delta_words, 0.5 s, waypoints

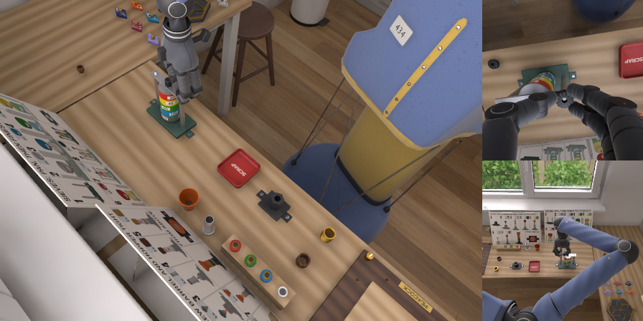R -80 709 632, 1 100 1, 56 0 -83, 14, tips 0 -19 176, 15 15 176, -15 20 178. Base. Camera 1621, 9 85 51, 99 -11 0

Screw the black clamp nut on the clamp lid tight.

R away 1 ccw 1 open 8t500496500i500505501m500504500 B500501500
